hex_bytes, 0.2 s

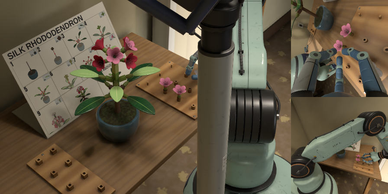R 157 914 1155, -62 61 -48, 46 79 41, 16, tips 0 -16 147, 14 8 146, -13 8 146. Base. Camera 1016, 0 66 75, 100 0 0

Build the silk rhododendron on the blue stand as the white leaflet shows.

7A98AA8D982C7DD849E05800800800800800800800800800800800800
